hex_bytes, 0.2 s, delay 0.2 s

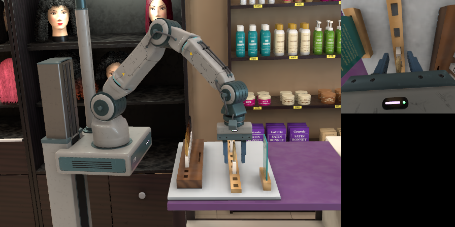R 184 557 1383, 0 100 -1, -100 0 9, 44. Base. Camera 632, -1 27 96, 100 5 0

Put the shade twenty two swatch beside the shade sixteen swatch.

8008008008008008009A3800800800
